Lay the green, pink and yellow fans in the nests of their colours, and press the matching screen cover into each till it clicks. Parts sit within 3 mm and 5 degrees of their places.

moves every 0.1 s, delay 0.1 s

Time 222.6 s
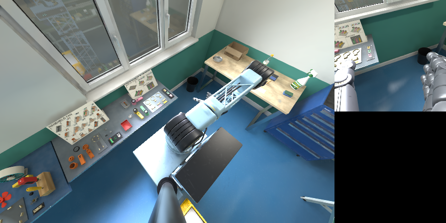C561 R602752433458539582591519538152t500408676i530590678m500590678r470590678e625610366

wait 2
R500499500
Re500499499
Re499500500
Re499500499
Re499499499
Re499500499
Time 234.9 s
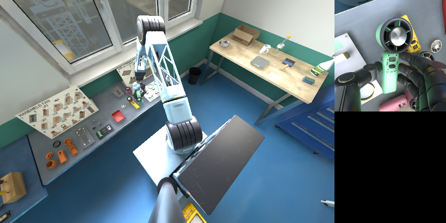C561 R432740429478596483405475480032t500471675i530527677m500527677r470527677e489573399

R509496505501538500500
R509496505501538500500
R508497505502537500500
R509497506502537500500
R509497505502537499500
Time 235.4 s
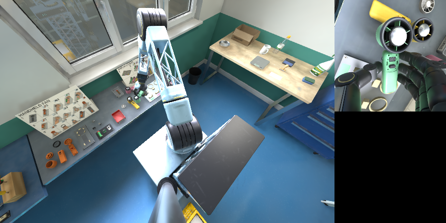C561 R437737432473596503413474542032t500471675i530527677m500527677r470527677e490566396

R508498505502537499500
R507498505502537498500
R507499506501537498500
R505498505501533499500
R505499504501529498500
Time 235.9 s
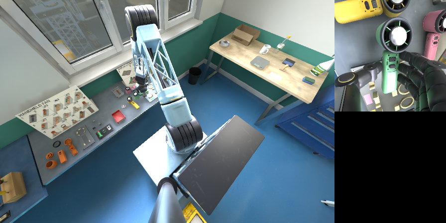C561 R441737435482596520457474586032t500471675i530527677m500527677r470527677e478562389

R506499504501527498500
R503499504501524498500
R504499504501523498500
R504499504501522498500
R503499504501522498500e446518462
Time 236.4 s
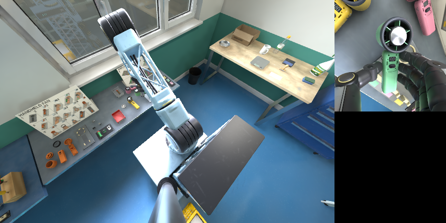C561 R445737438496596526501474596032t500471675i530527677m500527677r470527677e456564375

R503498504500523498500e451521463
R505499505500524498500e453526464
R505499506500526498500e451533460
R505498506501529498500e452541460
R506498507501528498500e463538469
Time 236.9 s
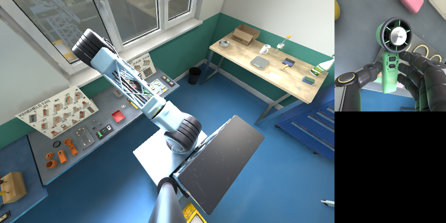C561 R447736440509596525540474588032t500471675i530527677m500527677r470527677e432575358

R508497508500525498500
R509498508500519499500
R508498507500514499500
R505498504500508499500
hold
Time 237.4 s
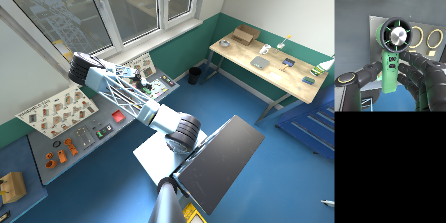C561 R451735444520596519570472566032t500471675i530527677m500527677r470527677e421589349

hold
R500500500501499500500
R501503499502499500500
R501507497503499501500
R502510497504499501500
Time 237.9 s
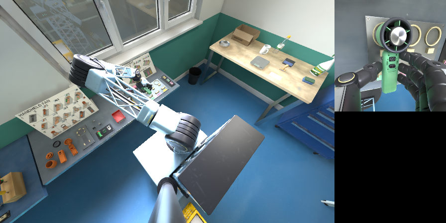C561 R452736444521596520571471564032t500471675i530527677m500527677r470527677e420590348

R502511497505499501500
R502512496504498501500
R501512497504498501500
R501511499
R501511499
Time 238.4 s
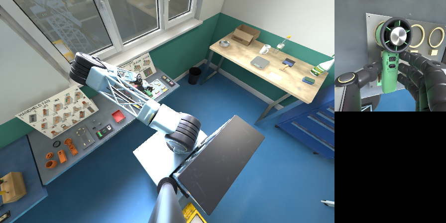C561 R452741443519595527570468564032t500471675i530527677m500527677r470527677e421589350

R500509500
R500507500
R500506499
R500504499500500500500
hold
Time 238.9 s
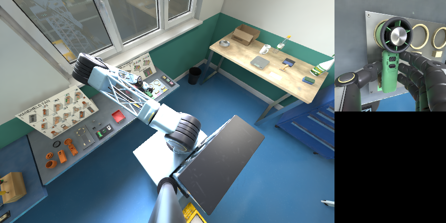C561 R452746443518594528570468563032t500472675i530527677m500527677r470527677e422592352

hold
Rt500516495i500491498m500490497r500490497
Rt500506498i500497499m500497499r500497499
Rt500499500i500501500m500501500r500501500
hold
Rt500499500m500501500
R501499499i500501500r500501500
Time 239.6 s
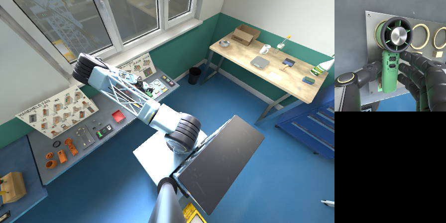C561 R452746443518594528570468563035t500470675i530529678m500529678r470528678e422592353

R501495499t500497500i500503500m500503500r500503500
R500489500t500498500i500502500m500502500r500502500
R500480500498496500500t500497500i500502500m500502500r500502500
R499474501497490500500m500502500r500502500e511473502
R493470505495483501500i500502500e519465508
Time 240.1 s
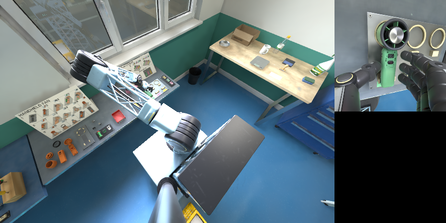C561 R453741443517595527568468567041t500467675i530531678m500531678r470531678e423588352

R485470509494477501500t500499500
R475477514493470502500r500501500
R469487517493465502500
R465496520494463503500
R463501520496462504500
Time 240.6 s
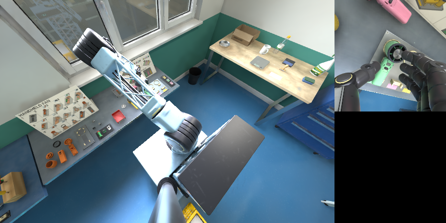C561 R441730448503597522528478593043t500466675i530533678m500532678r470533678e435573360

R463503520497462505500t500499500
R464503520499462506500e537502538
R464504519500464506500
R465504518501466507500
R469503516502471506500
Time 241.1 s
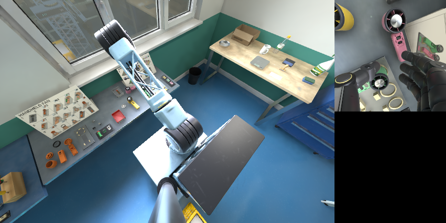C561 R422731458484598515467480592044t500465675i530533678m500532678r470533678e451572377

R476501514502477506500
R482500509502483505500
R489499506502488503500
R495500503501494502500
hold
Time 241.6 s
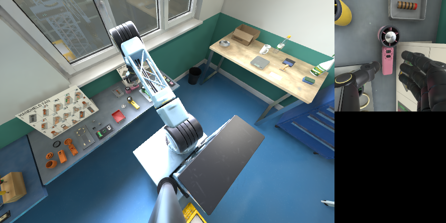C561 R412731463473596511440474575044t500465675i530533678m500532678r470533678e460577387

hold
hold
hold
hold
R500501499
hold
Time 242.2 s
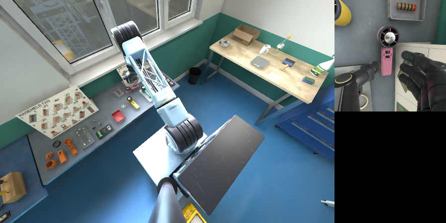C561 R412731463472595511440474575044t500465675i530533678m500532678r470533678e462577388

hold
hold
R499504500
R498509501
R498515501500500499500
R498518502
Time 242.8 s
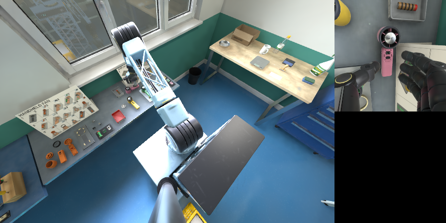C561 R411733463472595511440474575044t500465675i530533678m500532678r470533678e461578388

R497520502500499499500
R497521502
R498520501
R498519501500500500500
R498517501
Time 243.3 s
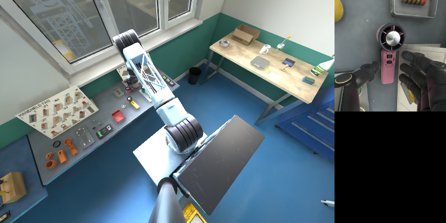C561 R410743464473596510439475575044t500465675i530533678m500532678r470533678e459587391

R498515500
R499510500
R500506500
hold
hold
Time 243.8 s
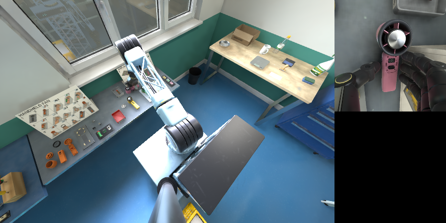C561 R410750464474596510439475575044t500465675i530533678m500532678r470533678e459593392

Ri500499500m500499500r500499500
R500500500t500504500i500495500m500495500r500495500
Rt500507500i500492500m500492500r500492500
Rt500510500i500490500m500490500r500490500
Rt500503501i500501500m500495500r500496500
Rt500503499i500498499m500499499r500499499
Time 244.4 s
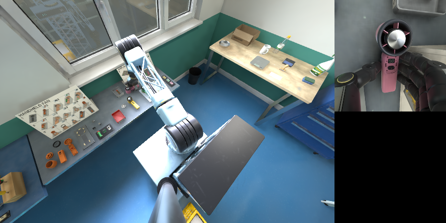C561 R409750465473596510439475575034t500469676i530528678m500526678r470527678e459593392

Rt500513496i500493498m500495498r500495498
Rt500522492i500487497m500489497r500490497
Rt500525490i500486496m500487496r500488496
Ri500486496m500486496r500487496
Rt500524491
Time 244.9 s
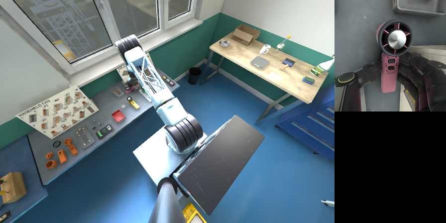C561 R410750464473596510439475575032t500470675i530527678m500526678r470526678e459593392

hold
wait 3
R500499501
hold
hold
hold
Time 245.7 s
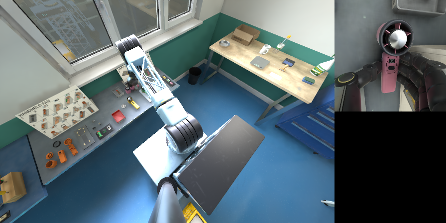C561 R410750465473596510439475575032t500471675i530527678m500526678r470525678e459593392

R501494500
R501487500500501500500
R501476500500505500500e492481488
R502469498500510499500e488474482
R507460498501517498500e486465475
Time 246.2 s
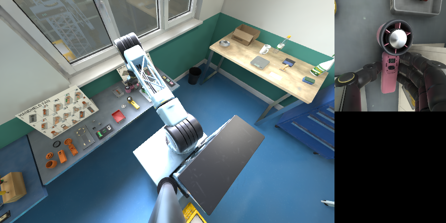C561 R410745465474596511441475577032t500471675i530526678m500526678r470525678e458589390

R517456497501524498500e484461469
R527453497501531498500
R534454496501535497500
R541458495501538496500
R546464495500538495500
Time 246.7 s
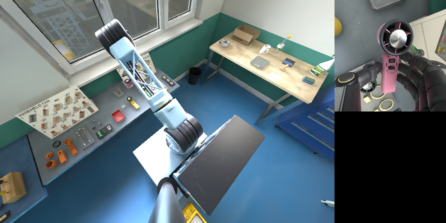C561 R420724464483596522478475594032t500471675i530526678m500526678r470525678e450570375

R551472495500539495500
R554479496500538496500
R557489495499537496500e473514479
R558499496498534496500
R554514496498529496500
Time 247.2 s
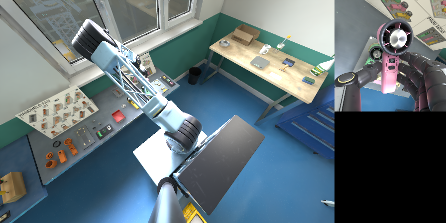C561 R446711461505597525540475588032t500471675i530526678m500526678r470525677e438567359

R550526497499524497500
R538536497499518498500
R524540499500512498500
R510538499500506499500
R503532499e496525509
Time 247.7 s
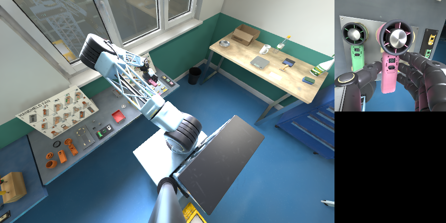C561 R467725460517597518569475568032t500471675i530526678m500526678r470525677e434581364

R501521499e497517505
R500514499e498511503
R499505500e500504502
R500502500e500502501
Re501499501
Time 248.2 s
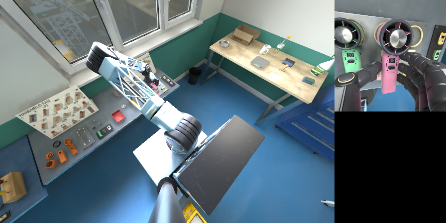C561 R468735459518597518570475566032t500471675i530526678m500526678r470525677e433589367

Ri500488497m500485495
hold
R501501499
R501505499501500500500
R501508498502499500500
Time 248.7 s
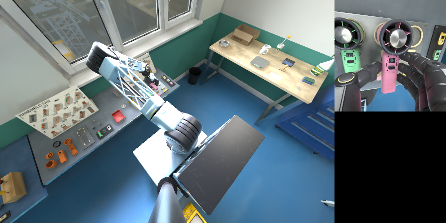C561 R468736460518597518570475567032t500471675i530526678m500526678r470525677e433589367

R501510498
R501510498502499501500
R502511498
R501511499
R501512499
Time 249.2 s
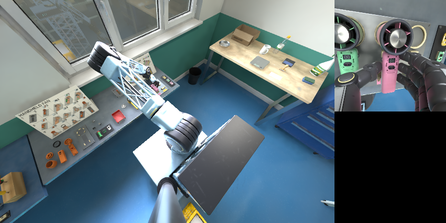C561 R469741459517596521570473567032t500471675i530526678m500526678r470525677e434590369

R500510500
R500508500
R499506500
R499506500500500500500
R500505499
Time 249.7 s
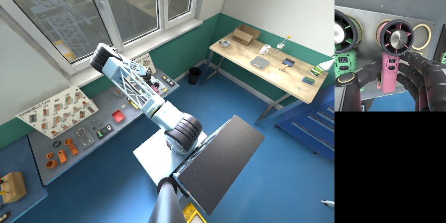C561 R469745459516596521570473566032t500471675i530526678m500526678r470525678e435592371

hold
hold
Rt500512497i500494499m500492498r500494499
R501499498t500499500i500499500m500499500r500499500
Ri500501500m500501500r500501500
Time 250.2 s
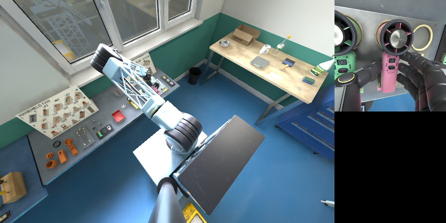C561 R469746459517596522570473566033t500470675i530527678m500526678r470526678e435593371

hold
Rt500500499i500501500m500501500r500501500
R500499499t500499500m500501500r500501500
R500495499t500495500i500504500m500505500r500505500
R500489500t500498500i500503499m500503499r500503499
R501480500500497503500t500496500i500505499m500505499r500505500
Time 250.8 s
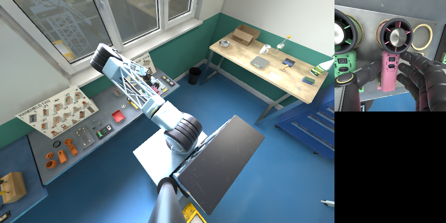C561 R469745459517596521570473567038t500467675i530530679m500529679r470528678e435592371

R500473498500494507500t500493501i500507500m500507500r500507501e528457509
R494467493499491512500t500490500i500509500m500510500r500510500e538447511
R483468484499489514500t500488500i500510500m500511500r500512500e539446506
R473475477500488515500t500487500i500511500m500511500r500512500e539451505
R468484473501489515500t500492500m500508500e542458508
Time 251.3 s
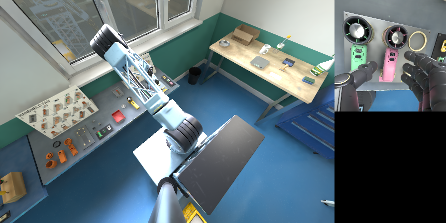C561 R466732456501597522565482574060t500457676i530541678m500541678r470540678e447572373

R467491473501489514500
R468495474501490513500
R469498474501490513500e522489507
R467500472502490513500
R464502471503490514500
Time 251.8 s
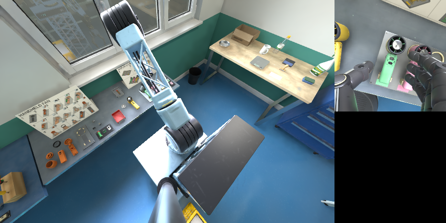C561 R449727443475594523553493585075t500450676i530548678m500548678r470548678e464558377

R461502469504490515500e491506498
R460503468505489516500
R461503468506488517500
R463504469507488517500
R469503473507489517500
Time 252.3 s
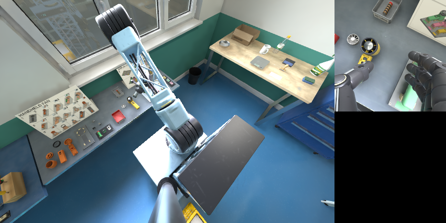C561 R429728427449583522537498593075t500450676i530548678m500548678r470548678e458561375

R476502478507490516500
R482500485506492514500
R488501489505494511500
R493500494503496507500
R498501497
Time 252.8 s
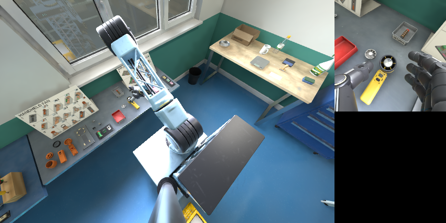C561 R417727417428566522523493597075t500450676i530548678m500548678r470548678e454570378

hold
R501500500500500501500
R500500500
hold
hold
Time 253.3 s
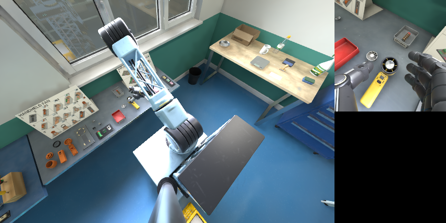C561 R417728417425563521522493597075t500450676i530548678m500548678r470548678e454571379

hold
R498504501
R496508502500501500500
R493514502
R492517503501501500500
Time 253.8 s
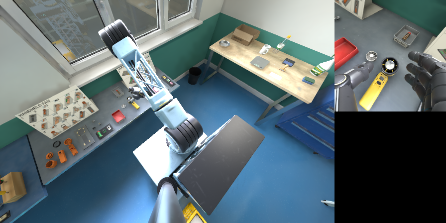C561 R416730417426563522522493597075t500450676i530548678m500548678r470548678e454573379

R491519503
R492519502
R492519502
R493519502
R493517502
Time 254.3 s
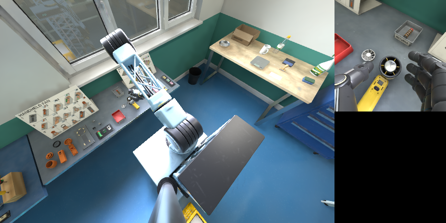C561 R411739418426563522523492597075t500450676i530548678m500548678r470548678e450582381

R495514501t500502500i500498500m500498500r500498500
R497509501t500505500i500495500m500495500r500495500
R498505501
Rt500503500i500499500m500499500r500499500
Rt500510499i500495499m500495499r500495499
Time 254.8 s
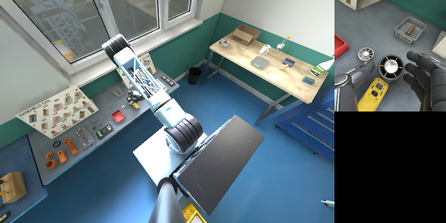C561 R409745419426563522523492597068t500453676i530544678m500544678r470544678e448588382

Rt500503500i500497500m500497500r500497500
R500500500t500504500i500494500m500494500r500494500
Rt500505501i500493501m500493501r500492501
Rt500509500i500490500m500490500r500490500
Rt500501500i500499500m500499500r500499500
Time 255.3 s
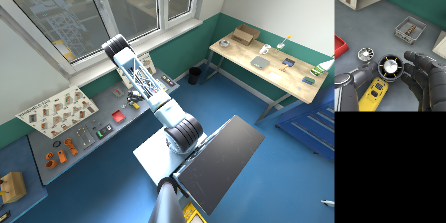C561 R409745419426563523523492597055t500460676i530537678m500538678r470536678e448588382

Rt500509498i500498499m500495499r500498499
Rt500519495i500494498m500490498r500493498
Rt500524493i500490498m500486497r500489497
hold
Rt500524493i500492499m500480496r500485497
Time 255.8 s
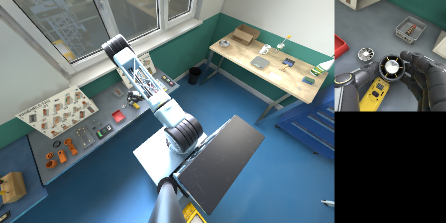C561 R409745419426563523523492597052t500464675i530529677m500539678r470535678e448588382

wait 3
R500494500
R500487500
R501478501500501500500
R503471502499501499500
R509463509499501498500
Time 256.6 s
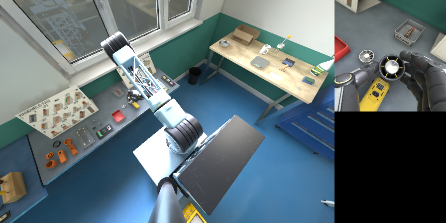C561 R409740419426563523523492597051t500464675i530529677m500539679r470534678e449584381

R517460517499501498500
R526461526499501499500
R532465532498501499500
R536469536498501498500
R538473538
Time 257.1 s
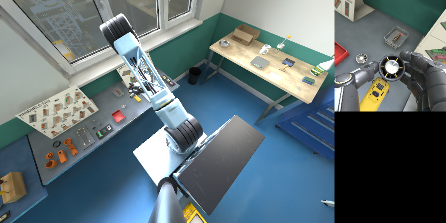C561 R419722428428565524525493596051t500464675i530528677m500539679r470534678e459567380

R539479539499501498500
R540484541
R540488541498501499500
R542491541498501499500
R542495541498501498500
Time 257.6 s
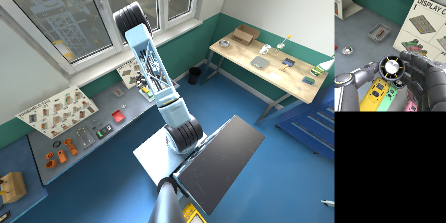C561 R438712449430567523527495596051t500464675i530528677m500539679r470534678e474561385

R542500541499501498500e519513517
R541505542499502498500e517518519
R541510541e518523521
R540514540499502499500e519528523
R539520537499502498500
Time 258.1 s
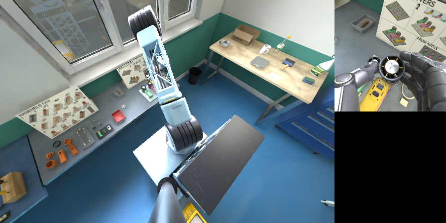C561 R459713470432569523528496596051t500464675i530528677m500539679r470534678e484568395

R532525532
R526529526500501498500
R518530517499502499500
R510526510499502499500
R504520504499502498500i500493498m500479495e498517505
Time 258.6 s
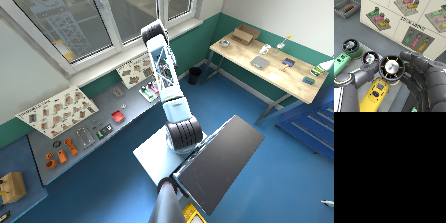C561 R474726485434571523530498595051t500464675i530528677m500539679r470534678e493584405

R501512501e495510502
R500506499
hold
hold
hold
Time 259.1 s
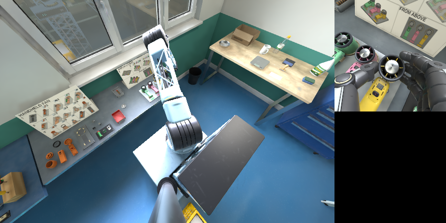C561 R476732486435572523532498595051t500464675i530528677m500539679r470533678e492589407

hold
hold
R500504500
R500509500499501499500
R500514500
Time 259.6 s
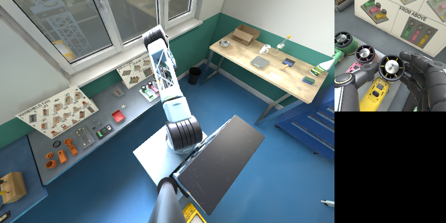C561 R475733486435572523532498595051t500464675i530528677m500539679r470533678e492590407

R500515500
R501516500
R501513501
R501511500
R500508500
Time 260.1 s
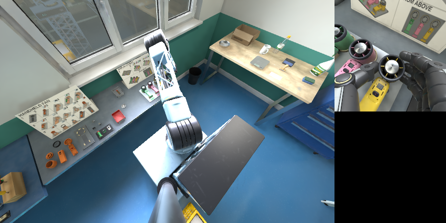C561 R476741486436573523532498595051t500464675i530528677m500539679r470533678e493595409

R500506499
R500505499
hold
hold
Rt500517496i500495499m500484497r500490498
Rt500506499i500498500m500494499r500496499
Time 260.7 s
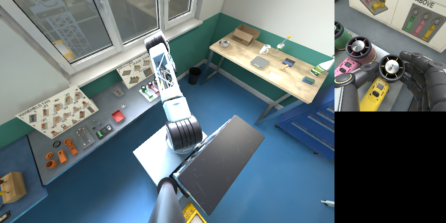C561 R476743486436573524533498595051t500464675i530528677m500539679r470534678e493598409

R500500499t500499500i500501500m500501500r500501500
hold
Ri500501500r500501500
R500499499t500499500i500501500m500501500
R501495499t500497500i500503500m500502500r500503500e497496498
R501488499t500493500i500511501m500506500r500508500e496492497
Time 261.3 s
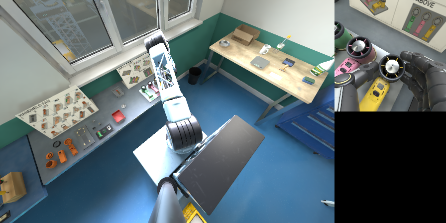C561 R476743486436573523532498595057t500462675i530531677m500542679r470536678e493597409

R500478500499502497500t500491500i500515500m500508499r500510499
R501473501497505493500t500494500i500511500m500505499r500506499
R508475502495508489500t500496500i500505500m500500499r500502500
R516483504494510487500
R516490505495509489500m500497500
